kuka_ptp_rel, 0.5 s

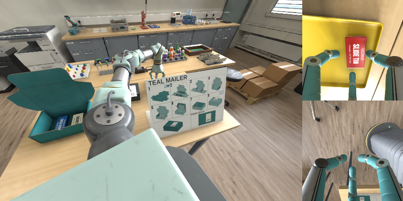R joints 116 49 -107 112 -107 104 73, 451 -246 160, 2 -1 -100, -70 71 -1, 30, tips 0 -23 147, 20 12 147, -20 12 147. L joints 80 71 -82 57 -126 106 65, 449 653 26, 0 0 -100, -38 92 0, 71, tips 0 44 147, 38 -21 146, -37 -22 146. Torso joints 325. Base. Head 60 46. Camera 65 72 511, 34 61 -72, 87 -50 0

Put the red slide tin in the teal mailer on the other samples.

R: GRIP(30.0)
L: PTP_REL {A1 -1.00, A2 0.28, A3 0.19, A4 -0.93, A5 0.78, A6 -1.15, A7 -0.67}
L: GRIP(70.4)
